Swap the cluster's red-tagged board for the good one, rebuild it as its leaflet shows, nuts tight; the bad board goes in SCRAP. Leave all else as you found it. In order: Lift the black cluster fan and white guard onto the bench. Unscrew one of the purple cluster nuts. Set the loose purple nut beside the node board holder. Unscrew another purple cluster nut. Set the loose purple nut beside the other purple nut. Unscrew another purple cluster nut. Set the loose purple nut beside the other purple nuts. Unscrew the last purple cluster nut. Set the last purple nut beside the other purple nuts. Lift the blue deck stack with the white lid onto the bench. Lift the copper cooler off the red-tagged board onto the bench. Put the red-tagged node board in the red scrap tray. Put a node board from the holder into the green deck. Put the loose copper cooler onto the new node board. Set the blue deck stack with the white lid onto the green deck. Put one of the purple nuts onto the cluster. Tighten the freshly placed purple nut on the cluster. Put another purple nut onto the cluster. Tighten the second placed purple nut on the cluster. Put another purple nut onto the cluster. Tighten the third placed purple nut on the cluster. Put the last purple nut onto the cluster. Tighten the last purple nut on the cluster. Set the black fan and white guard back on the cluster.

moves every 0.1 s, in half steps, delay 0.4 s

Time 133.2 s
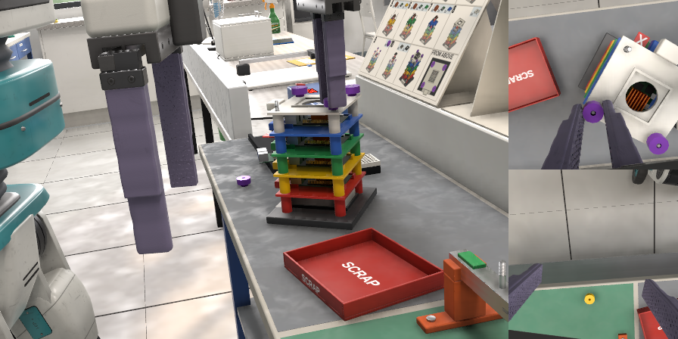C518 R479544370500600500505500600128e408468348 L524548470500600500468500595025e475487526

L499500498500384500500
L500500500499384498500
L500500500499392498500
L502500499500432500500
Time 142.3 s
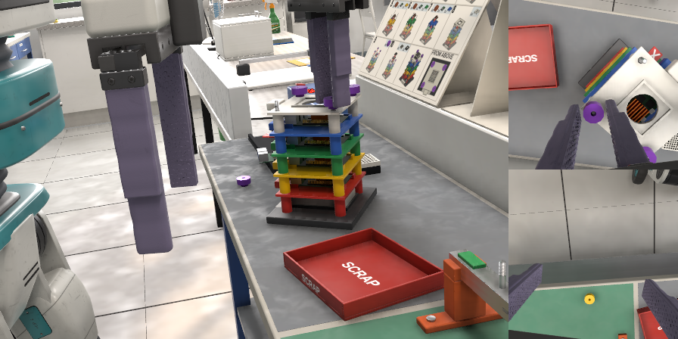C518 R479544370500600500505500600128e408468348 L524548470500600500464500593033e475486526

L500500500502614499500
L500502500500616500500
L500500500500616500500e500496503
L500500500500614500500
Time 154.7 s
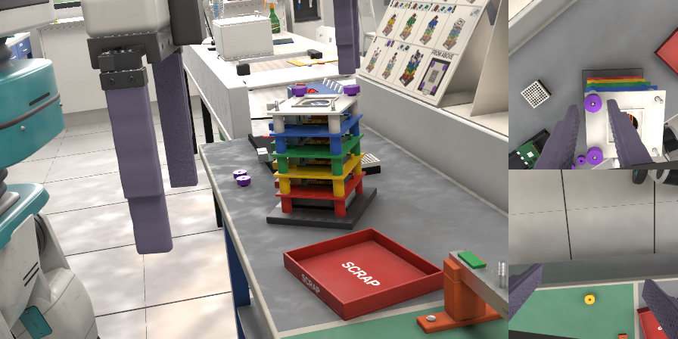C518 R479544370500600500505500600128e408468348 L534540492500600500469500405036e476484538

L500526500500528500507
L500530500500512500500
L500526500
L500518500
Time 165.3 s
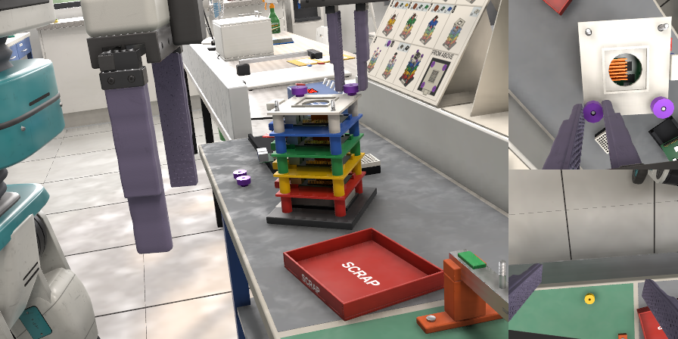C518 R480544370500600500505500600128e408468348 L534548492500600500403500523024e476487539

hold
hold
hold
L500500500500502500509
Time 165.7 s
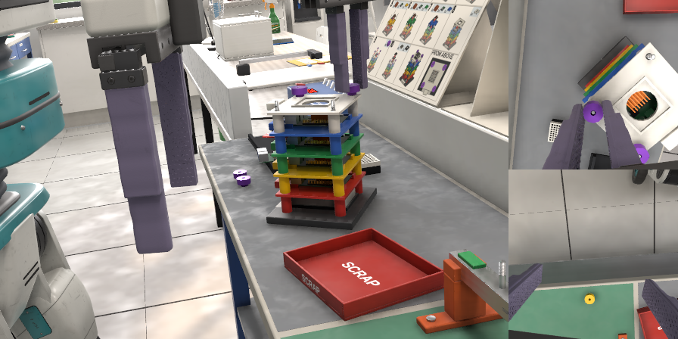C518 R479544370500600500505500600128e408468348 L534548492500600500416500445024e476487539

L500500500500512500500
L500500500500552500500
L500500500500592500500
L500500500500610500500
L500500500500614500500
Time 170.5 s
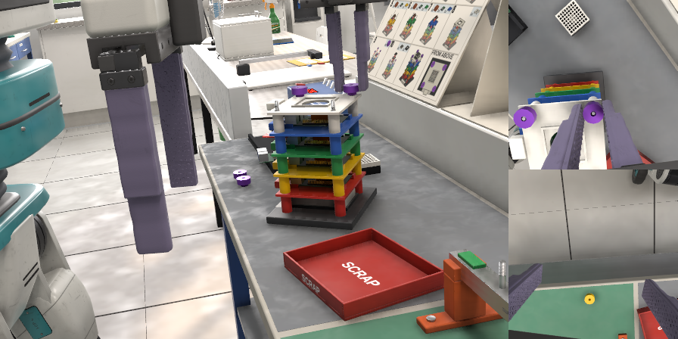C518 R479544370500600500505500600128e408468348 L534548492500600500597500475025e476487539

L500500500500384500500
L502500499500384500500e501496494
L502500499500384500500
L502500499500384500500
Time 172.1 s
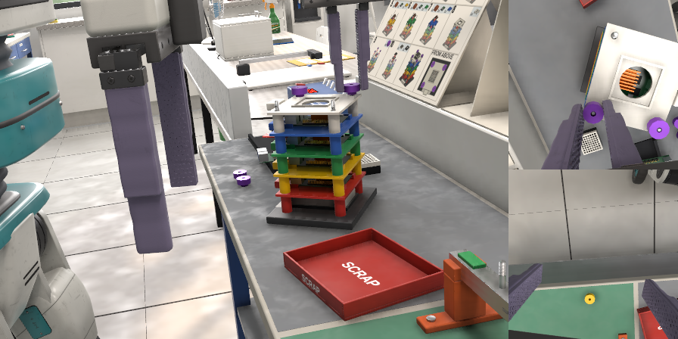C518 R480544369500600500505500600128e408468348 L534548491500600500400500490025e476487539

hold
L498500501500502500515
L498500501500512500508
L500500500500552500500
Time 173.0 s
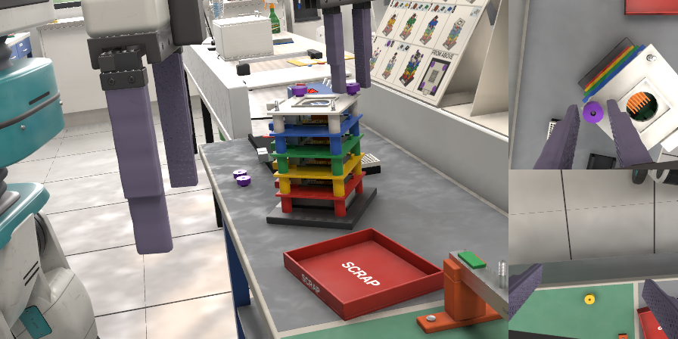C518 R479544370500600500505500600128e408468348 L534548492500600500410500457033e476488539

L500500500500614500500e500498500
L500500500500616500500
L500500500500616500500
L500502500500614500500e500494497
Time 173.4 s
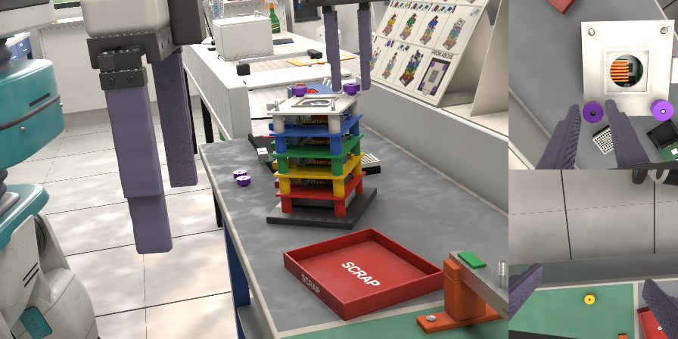C518 R479544370500600500505500600128e408468348 L534548492500600500408500540033e476488539

L500500500502614499500
L500498500502616499500
L500500500500616500500
L500502500500616500500
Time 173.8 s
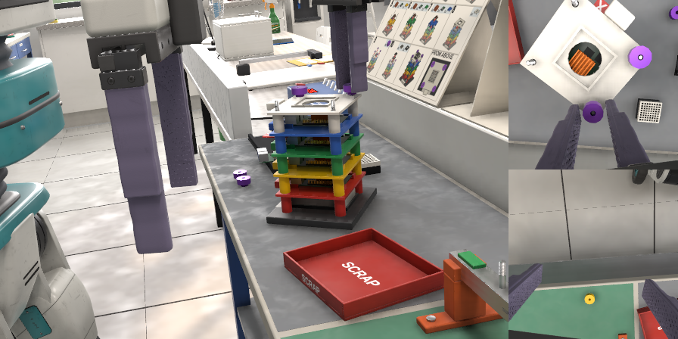C518 R479544370500600500505500600128e408468348 L534548492500600499471500596033e476488539

L500500500500614500500
L500500500500614500500e498494501
L500500500500616500500
L500500500500616500500
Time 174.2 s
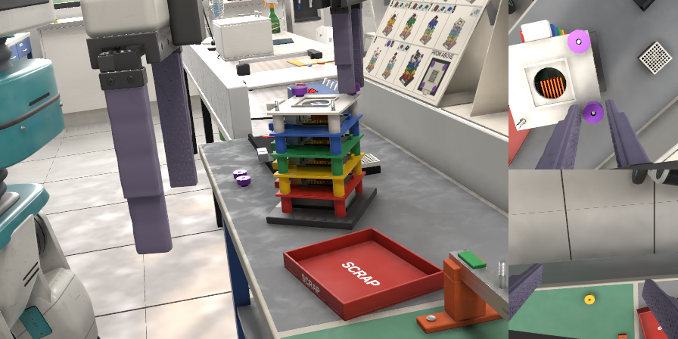C518 R479544370500600500505500600128e408468348 L534548491500600500555500584033e476488539

L500500500500616500500
L500500500502614499500
L500500500502614499500e498492501
L500500500500616500500
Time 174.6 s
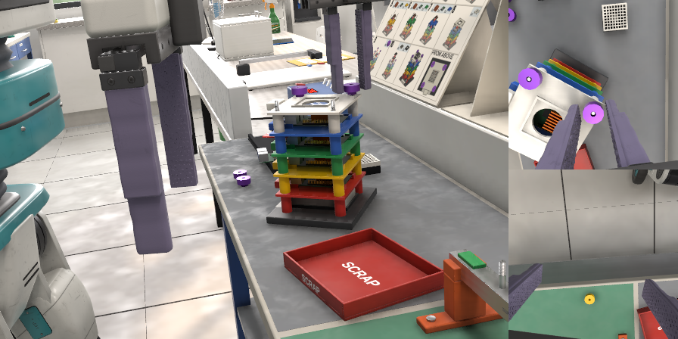C518 R479544370500600500505500600128e408468348 L534548492500600500599500512033e476487539

L503498500498616501500
L500502500498608501500
L500502500500566500500
L500500500499522498500
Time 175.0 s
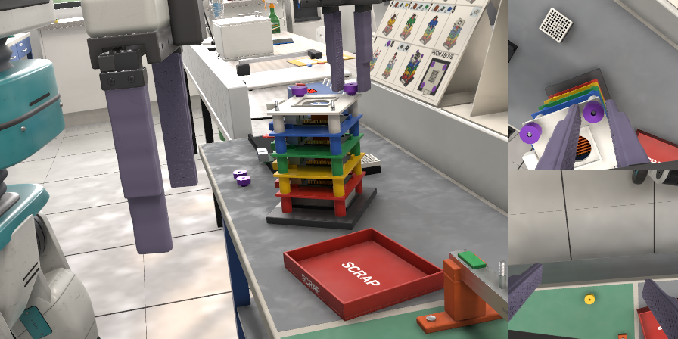C518 R479544370500600500505500600128e408469348 L534548491500600501574500432033e476487539

L500498500499504498500
hold
hold
L500500500500498500488
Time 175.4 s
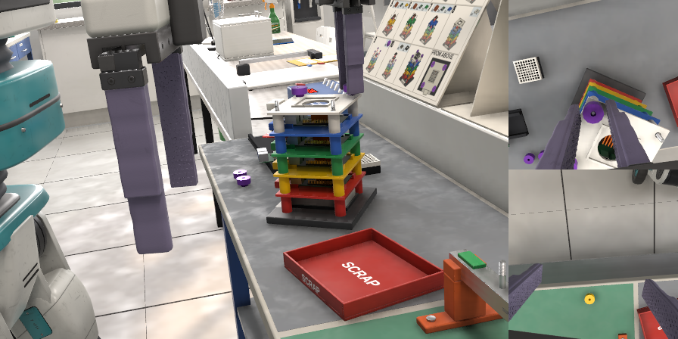C518 R480544370500600500505500600128e408469348 L534548492499600500510500401033e476488538

hold
hold
hold
hold
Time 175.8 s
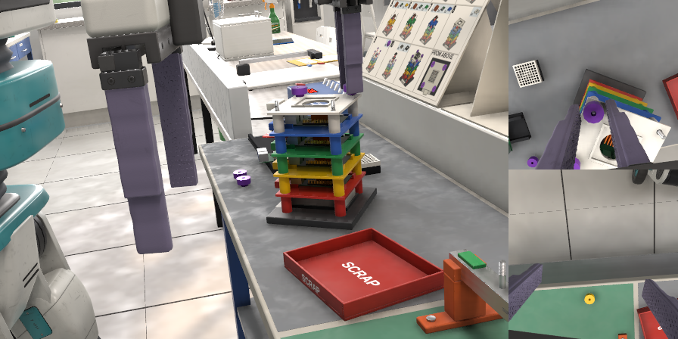C518 R480544370500600500505500600128e408469348 L534548492500600500509500400033e476488539

hold
L500500500500492500500
L500500500501452502500
L500500500501408502500e498492497
L500500500500388500500
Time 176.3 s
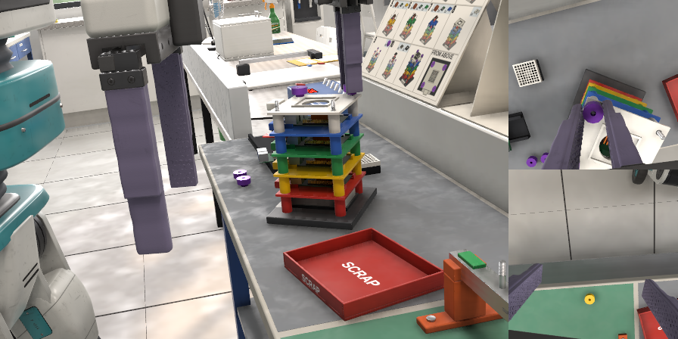C518 R479544369500600500505500600128e408469348 L534548492500600500509500400025e476488539

L500500500500386500500
L500500500500386500500
L500500500500384500500
L500500500500384500500e502498499
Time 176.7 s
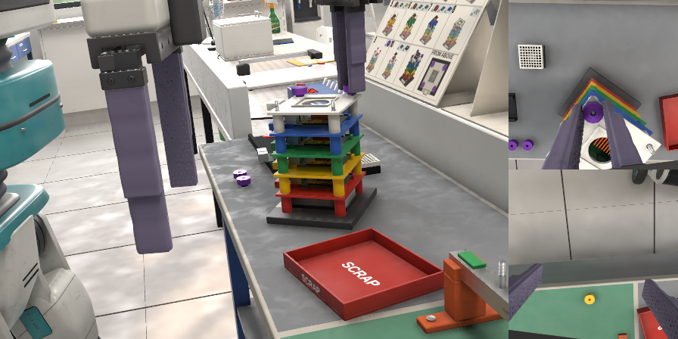C518 R480544370500600500505500600128e408468348 L534548492500600500543500410025e476487539

L500500500501384502500
L500500500500384500500
L500500500500384500500e500498500
L500500500500384500500
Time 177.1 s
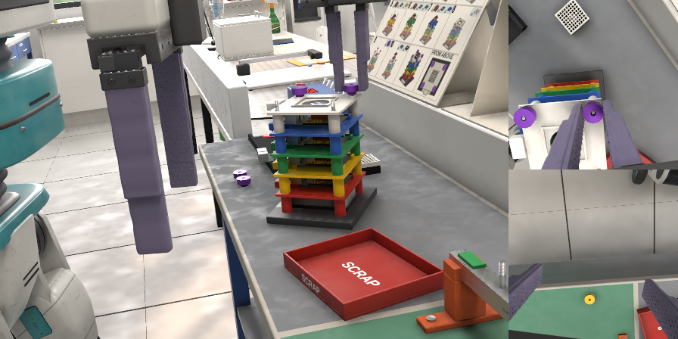C518 R479544370500600500505500600128e408468348 L534548492500600500597500475025e476488539

L500500500500384500500
L500500500500384500500
L500500500500384500500e498494501
L500500500500384500500
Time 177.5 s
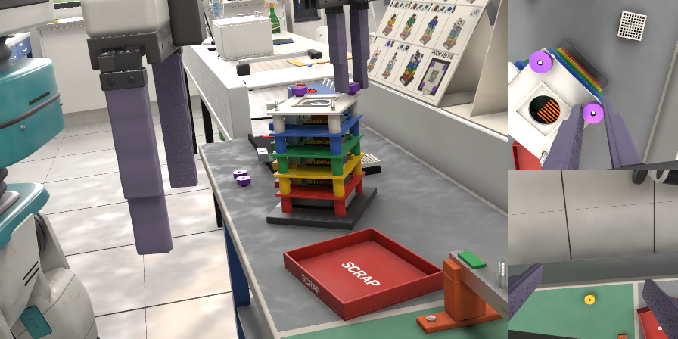C518 R479545370500600500505500600128e408468348 L534548492500600500581500558025e476487539

L500500500500386500500
L500500500500386500500
L500500500500384500500
L500500500500384500500e498494501
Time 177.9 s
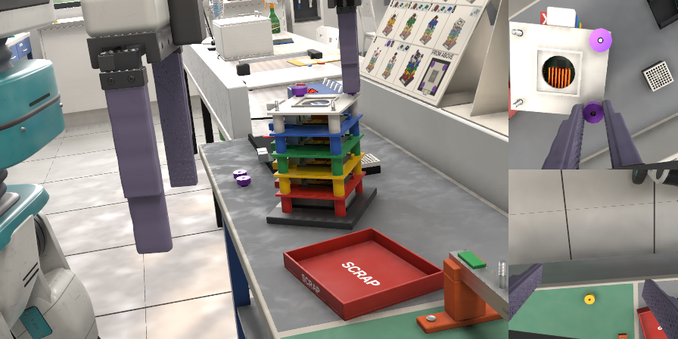C518 R479544370500600500505500600128e408468348 L534548492500600500507500600025e476487539

L500500500500384500500
L500500500500384500500
L500500500500384500500
L500500500500384500500
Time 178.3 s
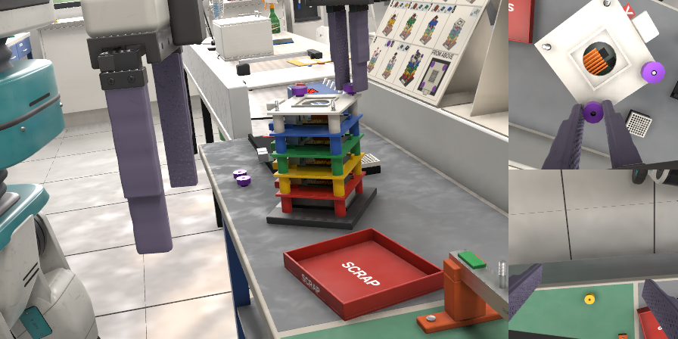C518 R479544370500600500505500600128e408468348 L534548492500600500429500570025e476488539

L500500500500392500500e498498504
L500500500500432500500
L500500500500476500500
hold
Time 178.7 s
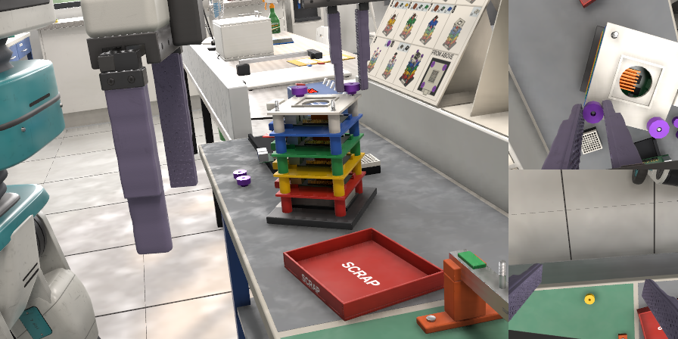C518 R479544370500600500505500600128e408469348 L534548492500600500400500490025e476488539

hold
L500500500500502500514
L500500500500512500508
L500500500500552500500
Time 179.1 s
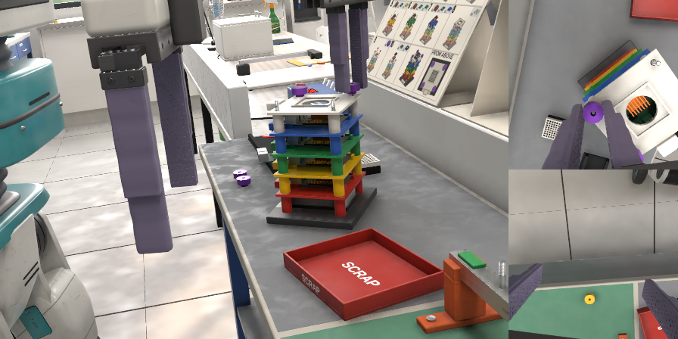C518 R480544370500600500505500600128e408468348 L534548492500600500419500442025e476487539

L500500500500592500500
L500500500500612500500
L500500500500616500500e500496500
L500500500500614500500
L500500500500614500500
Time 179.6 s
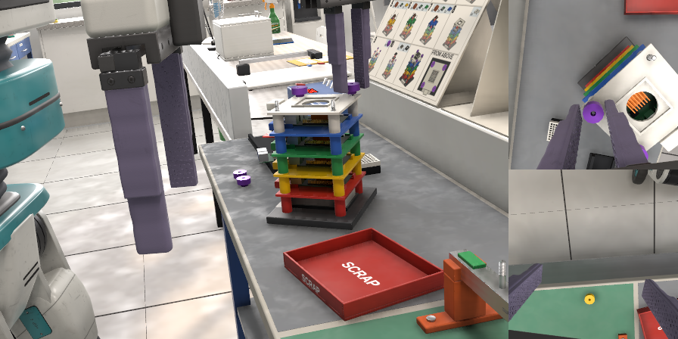C518 R479544370500600500505500600128e408468348 L534548492500600500410500457033e476488539

L500500500500616500500
L500500500500616500500e502496499
L500500500500616500500
L500500500500614500500
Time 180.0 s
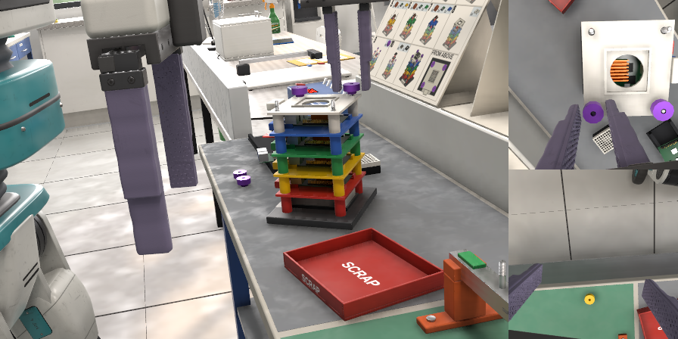C518 R479544370500600500505500600128e408469348 L534548492500600500408500539033e476487539

L500502500500614500500
L500500500500616500500e498496501
L500500500500616500500
L500500500500614500500
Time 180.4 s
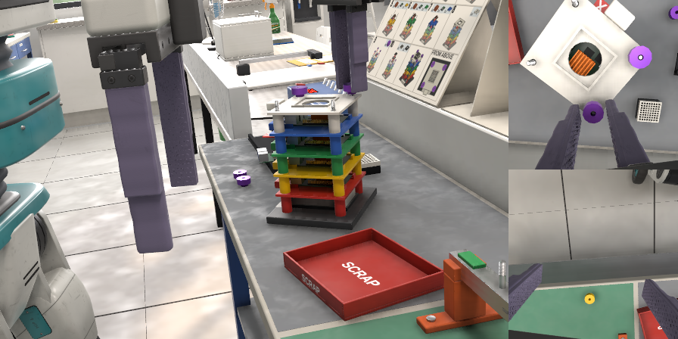C518 R480544370500600500505500600128e408468348 L534548492500600500471500596033e476487539

L499500498500614500500
L500500500502616499500e498494501
L500500500502616499500
L501500502500616500500
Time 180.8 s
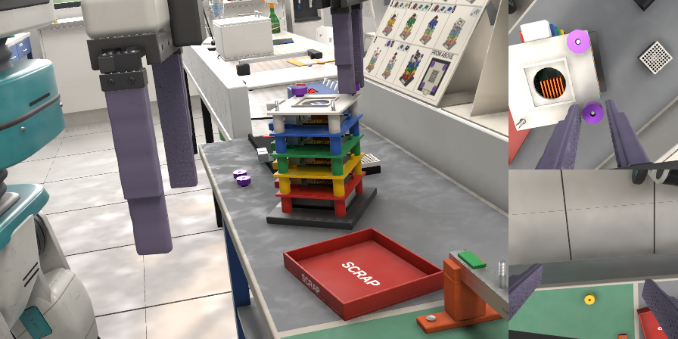C518 R479544370500600500505500600128e408469348 L534548492500600499555500584033e476487539

L500502500500616500500
L500502500500614500500
L500500500500614500500e498494501
L500500500500616500500
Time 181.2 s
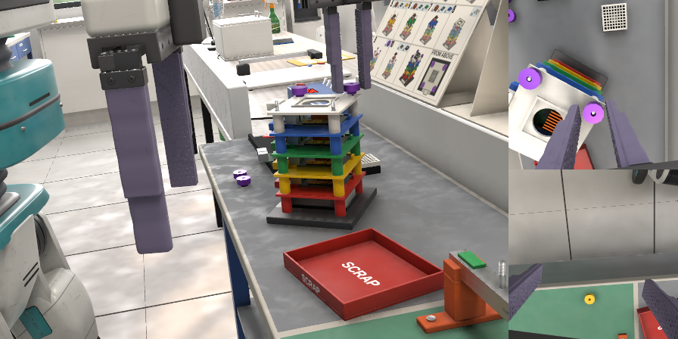C518 R479544370500600500505500600128e408468348 L534548492500600500599500512033e476487539

L501498502500616500500
L500500500500606500500
L500500500500566500500
L500500500500524500500
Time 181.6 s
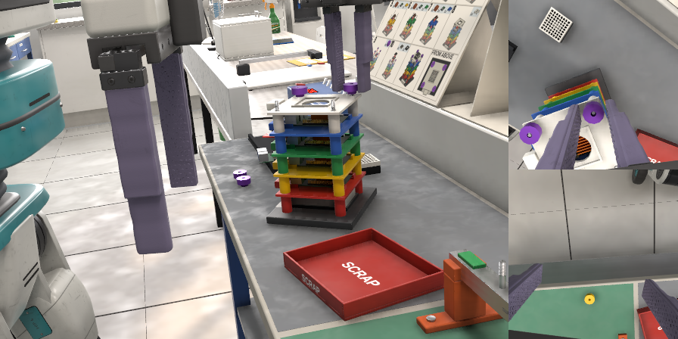C518 R479544370500600500505500600128e408468348 L534548491500600500573500432033e476487539

hold
hold
L500500500500500500488
hold
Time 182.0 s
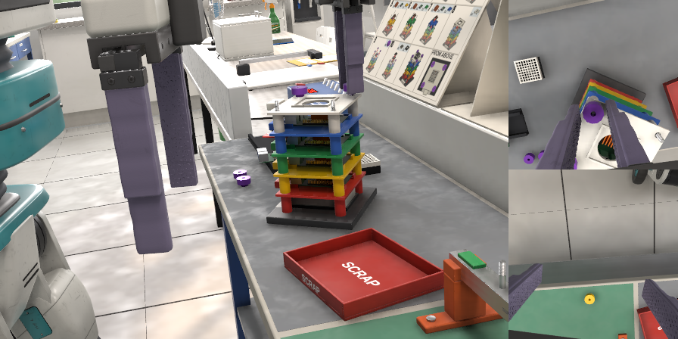C518 R479544370500600500505500600128e408469348 L534548492500600500511500401033e476488539

hold
hold
L500500500500490500500
L500500500500450500500
L500500500500408500500e500496500
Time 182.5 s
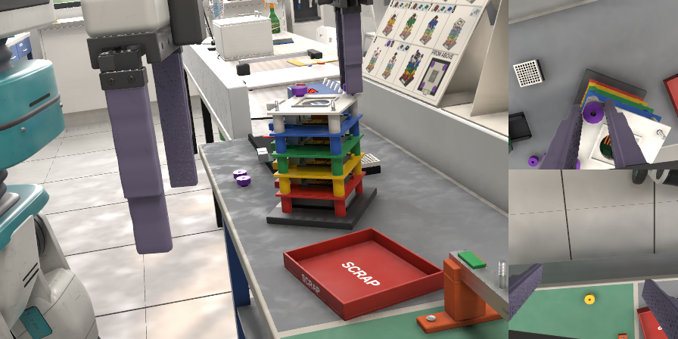C518 R479544370500600500505500600128e408469348 L534548492500600500508500400025e476488539

L500500500500390500500
L500500500500386500500
L500500500500384500500
L500500500502384499500e498494501
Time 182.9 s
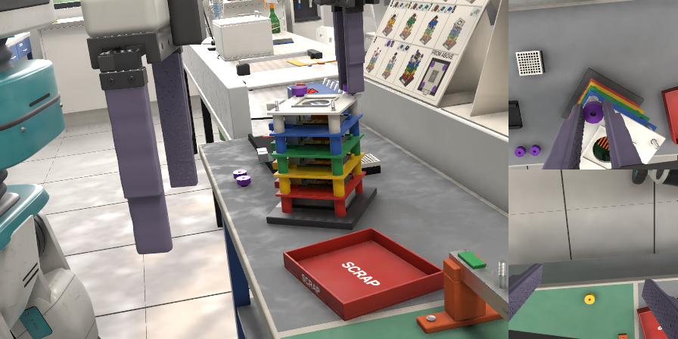C518 R479544370500600500505500600128e408469348 L534548492500600500534500406024e476488539

L500500500502384499500
L500500500500384500500
L500500500500384500500
L500500500500384500500
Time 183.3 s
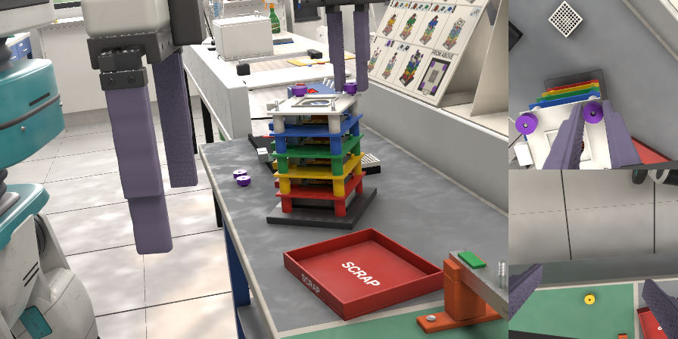C518 R479544370500600500505500600128e408468348 L534548491500600500593500464024e476488539

L500500500500384500500e500496500
L500500500500384500500
L500500500500384500500
L500500500500384500500
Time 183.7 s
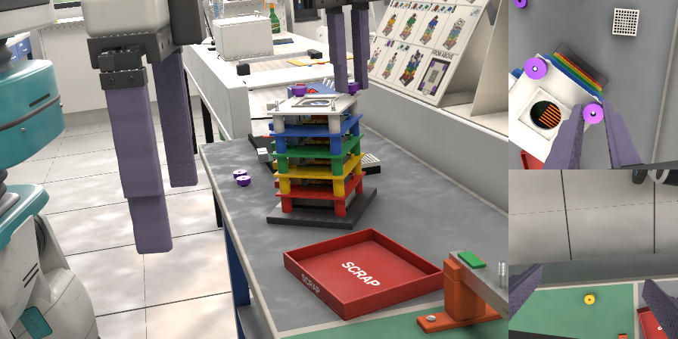C518 R479544370500600500505500600128e408469348 L534548492500600500587500549024e476488539

L500500500500384500500e498496504
L500500500500384500500
L500500500500384500500
L500500500500384500500
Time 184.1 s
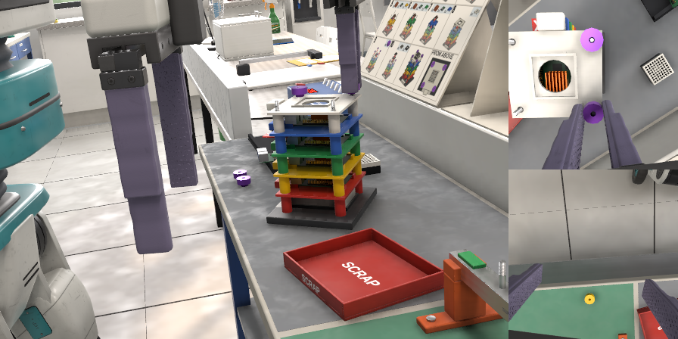C518 R479544370500600500505500600128e408468348 L534548492500600500518500598024e476488539

L500500500500386500500e500496500
L500500500500386500500
L500500500500384500500
L500500500500384500500
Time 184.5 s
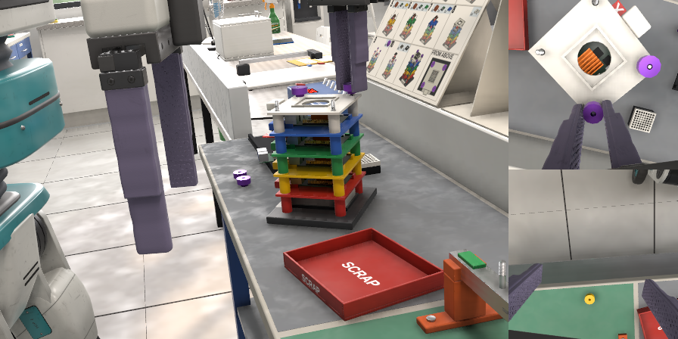C518 R479544370500600500505500600128e408468348 L534548492500600500436500577024e476488539

L500498500500384500500e498498504
L500500500500392500500
L500500500500432500500
hold
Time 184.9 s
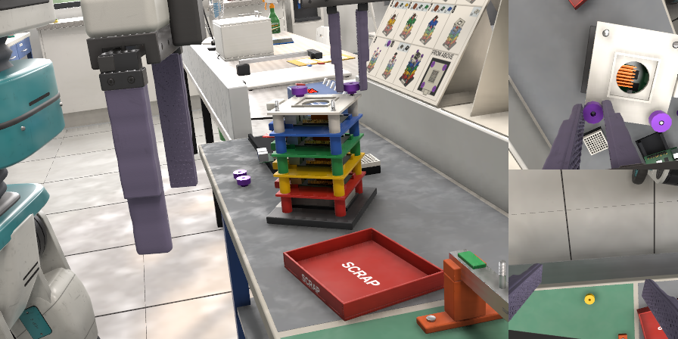C518 R479544370500600500505500600128e408468348 L534548492500600500400500501024e476488539

hold
hold
L500498500
L500494500
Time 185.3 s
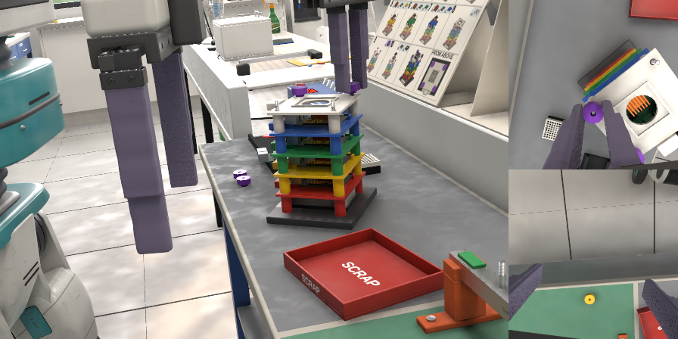C518 R480544370500600500505500600128e408468348 L534548492500600500418500442024e476488539

L500492500
L500492500
hold
L500498500
hold
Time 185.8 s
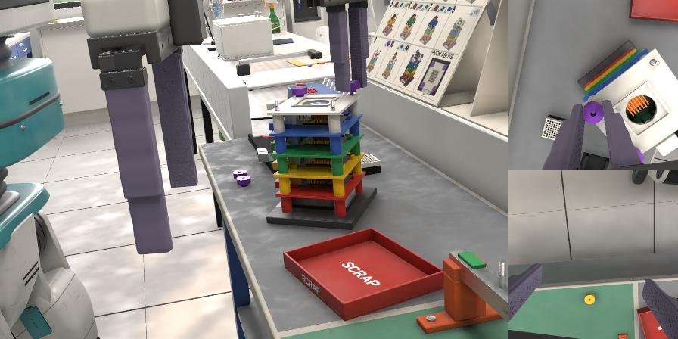C518 R479544370500600500505500600128e408468348 L534547492500600500418500442024e476487539

hold
L495476506500508500500
L484458515500524500500
L462464536500558500500e493482570
L441484559500592500500e488492604
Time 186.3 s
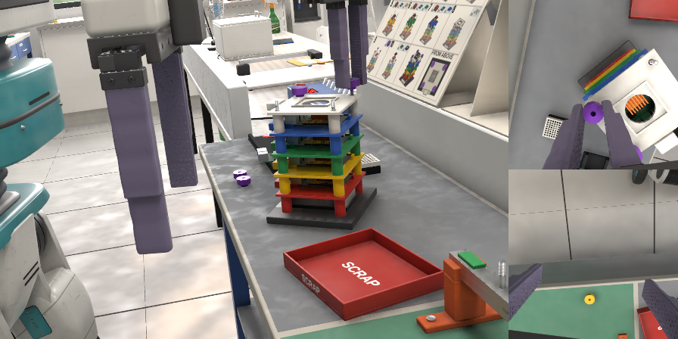C518 R479544370500600500505500600128e408468348 L534546492500600500418500442024e476487539

L431494569500606500500
L430498567501610502500
L432508563501610502500
L437520562500610503500
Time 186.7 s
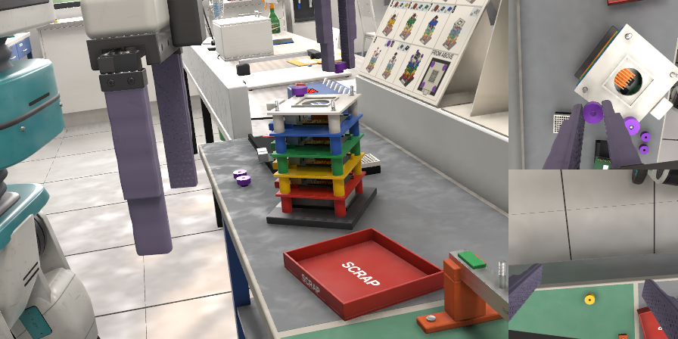C518 R479545369500600500505500600128e408468348 L528540497500600500404500471024e476484546

L441534559501610504500e467520572
L445548553502610503500e465520564
L449560548501610502500e464528559
L452570546501610502500e462534553
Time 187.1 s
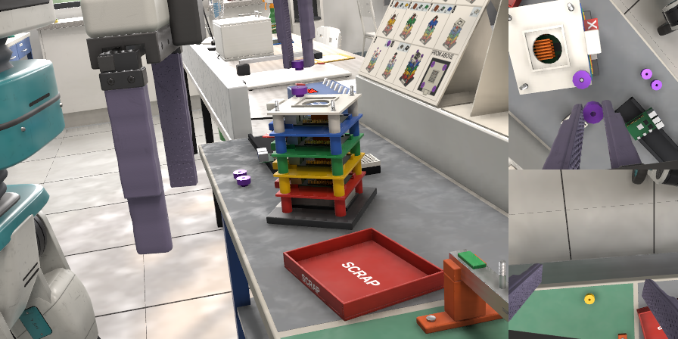C518 R479544369500600500505500600128e408469348 L514540512502600500413502550024e471486569

L453572545501610502500e461528549
L453574545501610502500
L455572543501608502500
L455572543501608502500
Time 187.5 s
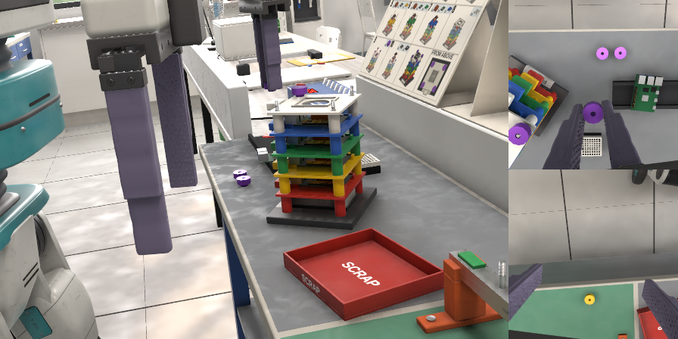C518 R480544369500600500505500600128e408469348 L503551523501600500479501598024e463491585

L453572545500610500500
L455572543500606500500
L465578534500584500500e467514522
L477580522500558500500
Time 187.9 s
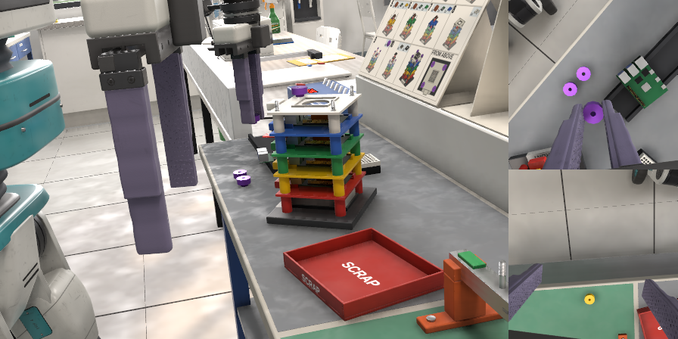C518 R479544370500600500505500600128e408469348 L493567533500600500557500582024e454498595

L490564513500530500500
L498544504
L500520500
hold
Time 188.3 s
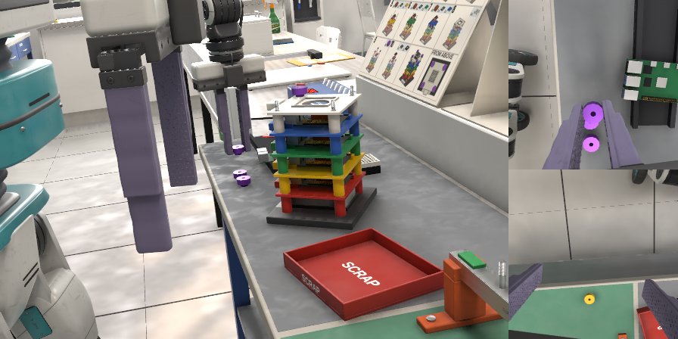C518 R479544370500600500505500600128e408468348 L484584541500600500597500526024e445502603

L500500500
hold
L500500500500500500512
hold
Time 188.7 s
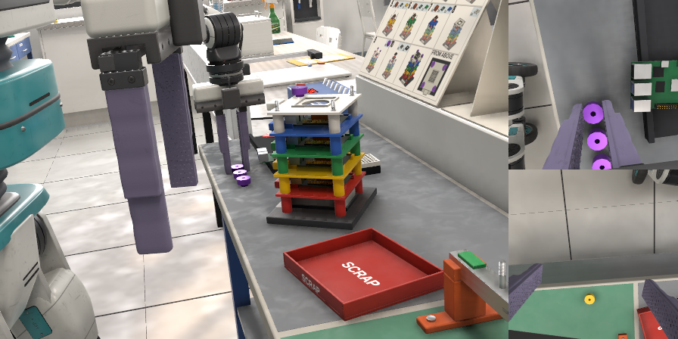C518 R479544370500600500505500600128e408468348 L484592542500600500598500518024e444506603

hold
hold
L502496499
L503478498500504500500
L505454494500510500500
